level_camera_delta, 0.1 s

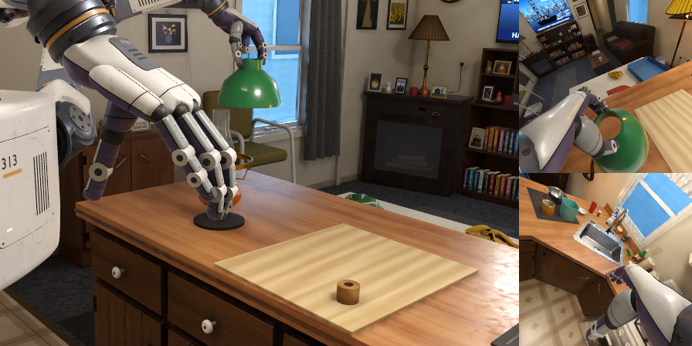R -85 155 520, 0 100 0, 98 0 -18, 96, tips 15 -12 123, 21 106 124, 4 106 125, -13 107 122, -28 104 102. L -19 111 1536, 23 94 -25, -73 0 -68, 52, tips 15 -12 125, 24 -79 125, 5 -78 125, -10 -43 56, -22 -41 51. Base. Camera 1449, 1 25 97, 100 -3 0

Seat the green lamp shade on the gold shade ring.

R500500500 L452502516500500500485t503459489i498521496m500521494r500500500l500500500 B500500500
